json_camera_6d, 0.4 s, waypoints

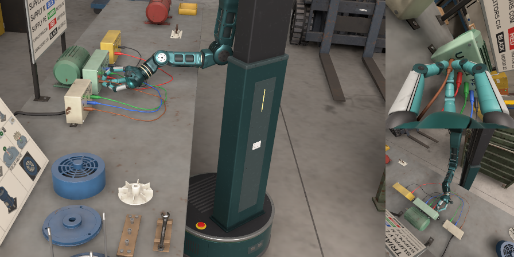R -357 -192 1859, -98 15 13, -6 -85 52, 6, tips 0 -11 151, 11 6 150, -9 5 151. Base. Camera 815, 5 -87 -49
{"arm": {"position": [-0.357, -0.192, 1.859], "rotation": [-0.185, -0.500, -0.846, -0.061, -0.854, 0.517], "gripper": 0.006, "thumb": [0.000, -0.011, 0.151], "index": [0.011, 0.006, 0.150], "middle": [-0.009, 0.005, 0.151]}, "base": [0.000, 0.000, 0.000]}

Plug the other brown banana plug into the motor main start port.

{"arm": {"position": [-0.360, -0.194, 1.857], "rotation": [-0.182, -0.502, -0.846, -0.054, -0.853, 0.518], "gripper": 0.015, "thumb": [0.000, 0.011, 0.137], "index": [-0.015, -0.008, 0.131], "middle": [0.018, -0.010, 0.130]}, "base": [0.000, 0.000, -0.001]}
